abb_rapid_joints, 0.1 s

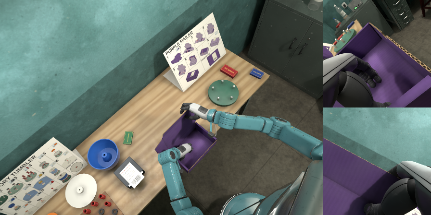R joints 59 17 -43 95 7 -56 53, 680 -50 1022, 55 33 -77, 81 0 58, 19, tips 16 29 124, 21 63 125, 5 63 125. L joints 66 13 -49 56 78 -76 -62, 575 61 817, -1 0 -100, -3 100 0, 43, tips 16 -18 124, 20 -76 125, 3 -76 125. Torso joints 262. Base. Camera 327 288 2067, 39 -24 -89, -69 -71 -11
T_ROB_R: MoveAbsJ [59.0,16.9,-42.7,95.5,7.0,-55.7,52.9], vmax, fine, tool0;
T_ROB_R: g_MoveTo 18.7;
T_ROB_R: Set_thumb [16.1,29.2,124.3];
T_ROB_R: Set_index [21.1,62.8,125.4];
T_ROB_R: Set_middle [4.5,63.1,125.1];
T_ROB_L: MoveAbsJ [65.6,12.7,-48.9,56.0,77.8,-75.9,-61.9], vmax, fine, tool0;
T_ROB_L: g_MoveTo 43.0;
T_ROB_L: Set_thumb [15.7,-18.1,123.6];
T_ROB_L: Set_index [20.5,-75.8,124.8];
T_ROB_L: Set_middle [3.4,-76.5,124.7];
Set_torso [262.2];
Set_base [0.0,0.0,0.0];

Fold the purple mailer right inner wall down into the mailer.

T_ROB_R: MoveAbsJ [49.6,14.0,-39.6,90.9,-16.6,-34.6,59.2], vmax, fine, tool0;
T_ROB_R: g_MoveTo 0.0;
T_ROB_R: Set_thumb [18.7,61.3,110.7];
T_ROB_R: Set_index [20.1,45.2,117.7];
T_ROB_R: Set_middle [4.5,55.3,121.3];
T_ROB_L: MoveAbsJ [65.0,12.2,-49.3,54.3,77.6,-75.7,-63.1], vmax, fine, tool0;
T_ROB_L: g_MoveTo 44.2;
T_ROB_L: Set_thumb [15.0,-17.8,124.1];
T_ROB_L: Set_index [21.6,-76.9,125.8];
T_ROB_L: Set_middle [3.8,-76.7,125.6];
Set_torso [261.1];
Set_base [-0.1,0.0,0.0];
